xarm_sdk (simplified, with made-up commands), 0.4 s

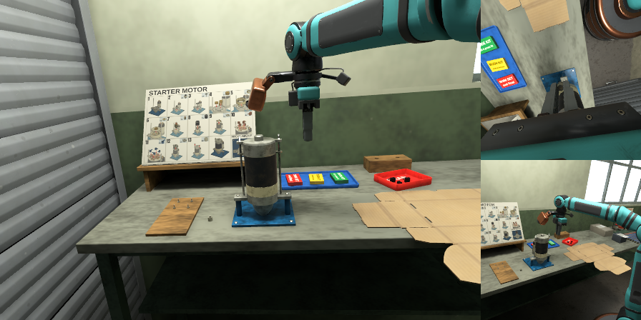R 665 -71 231, 0 -1 -100, -87 50 0, 11. Camera 61 352 385, 90 -35 -28, -38 -92 -8
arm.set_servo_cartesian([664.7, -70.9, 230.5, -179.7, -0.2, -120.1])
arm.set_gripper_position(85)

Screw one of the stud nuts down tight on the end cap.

arm.set_servo_cartesian([697.1, -22.9, 275.9, -180.1, 0.3, -82.5])
arm.set_gripper_position(3)
